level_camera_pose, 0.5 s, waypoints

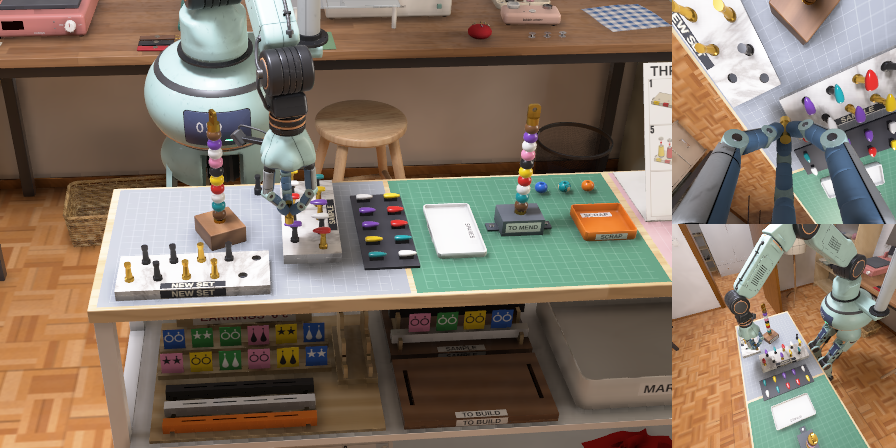R -72 845 1373, 0 100 1, 77 -1 63, 3, tips 0 -9 146, 10 6 146, -8 4 146. Base. Camera 965, 1 54 84, 100 -1 0
R482711593500600501577499563003t500500500i500500500m500500500 B500500500

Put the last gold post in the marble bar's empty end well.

R467720589499600501576500565000t500511494i485491491m514491490 B499500500
